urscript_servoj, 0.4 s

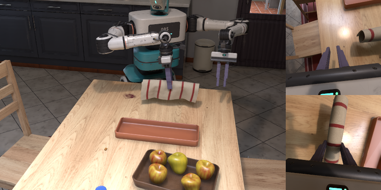R joints 95 36 -83 108 89 -90 13, 461 -104 125, 16 9 -98, 85 -51 9, 48. L joints 96 43 -88 99 84 -71 26, 567 139 135, 38 -24 -90, -53 -85 0, 24. Torso joints 258. Base. Camera 1801 -792 867, -82 33 -47, 37 93 1
servoj([1.6530, 0.6231, -1.4539, 1.8856, 1.5559, -1.5675, 0.2269]) # right
rq_move(159) # right
servoj([1.6696, 0.7520, -1.5322, 1.7366, 1.4616, -1.2447, 0.4524]) # left
rq_move(207) # left
set_torso([0.258])
set_base([0.000, 0.000, 0.0000])

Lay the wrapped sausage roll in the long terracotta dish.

servoj([1.6353, 0.6764, -1.4598, 1.6649, 1.4713, -1.5420, -0.0526]) # right
rq_move(172) # right
set_base([0.000, 0.000, 0.0003])
